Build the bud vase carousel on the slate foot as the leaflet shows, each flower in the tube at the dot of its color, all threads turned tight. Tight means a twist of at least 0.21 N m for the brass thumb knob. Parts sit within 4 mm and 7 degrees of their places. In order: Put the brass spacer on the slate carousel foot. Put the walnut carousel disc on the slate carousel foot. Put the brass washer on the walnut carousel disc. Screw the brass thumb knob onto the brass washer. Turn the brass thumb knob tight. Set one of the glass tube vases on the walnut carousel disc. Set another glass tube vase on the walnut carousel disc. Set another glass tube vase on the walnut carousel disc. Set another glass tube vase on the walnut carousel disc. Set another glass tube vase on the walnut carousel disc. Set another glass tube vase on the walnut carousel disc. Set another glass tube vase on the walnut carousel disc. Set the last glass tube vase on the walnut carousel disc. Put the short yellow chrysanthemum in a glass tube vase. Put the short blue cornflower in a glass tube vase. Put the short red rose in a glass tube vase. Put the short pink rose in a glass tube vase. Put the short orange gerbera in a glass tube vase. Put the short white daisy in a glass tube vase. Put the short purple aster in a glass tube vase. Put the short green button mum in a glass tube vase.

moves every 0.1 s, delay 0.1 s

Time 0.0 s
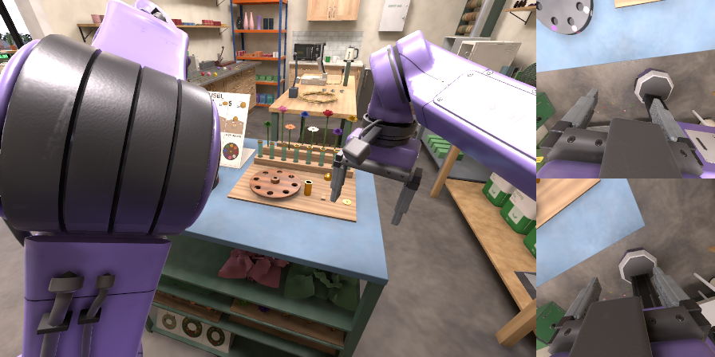C533 R542568332500600500583500444094e566536255 L452559361500600500582500443094e479515282 E535533

hold
R500498500 L500498500
R500494500e500494500 L500494500e500494500
R500487500e500487500 L500487500e500487500
R500479500e501479500 L500479499e500479500
R500472499e499474500 L500472499e499474500
R500466499e496471500 L500466499e497471500
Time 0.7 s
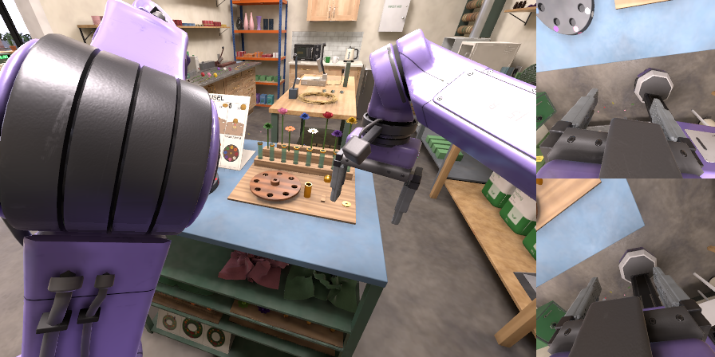C533 R542568332500600500582500443094e566536255 L452558361500600500582500443094e479515282 E535533

R500467500e496471500 L500467500e498471500
R500468500e497471500 L500469500e499471500
R500470500e499471500 L500471500e500471500
R500471500e500471500 L500471500e500471500
R500471500e500471500 L500470500e500471500
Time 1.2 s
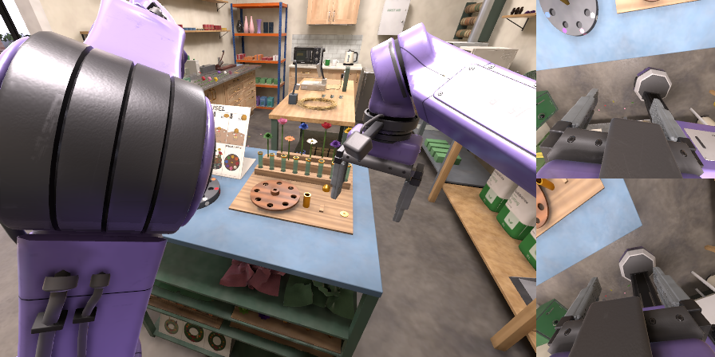C533 R542566332500600500582500443094e565536255 L452557361500600500582500443094e479515282 E535533

R500471500e500471500 L500470500e500471500
R500471500e500471500 L500470500e500471500
R500471500e500471500 L500471500e500471500
R500472500e501471500 L500472500e500471500
R500472500e501471500 L500472500e500471500
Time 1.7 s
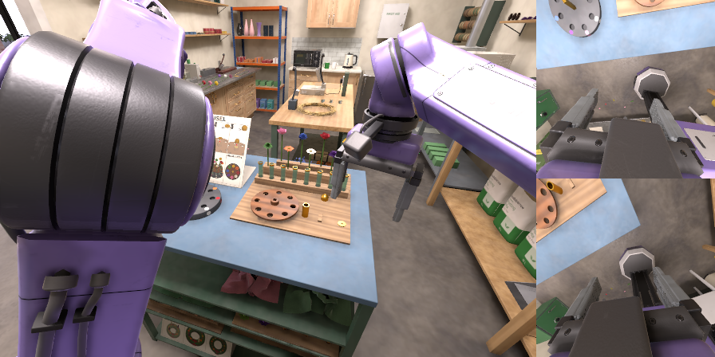C533 R542566332500600500583500443094e565536255 L452557361500600500582500443094e479515282 E535533

R500471500e501471500 L500471499e500471500
R500471500e501471500 L500472499e501471500
R500472500e501471500 L500472500e501471500
R500475499e504471499 L500475500e502472500
R500481499e505475499 L500480500e502476500
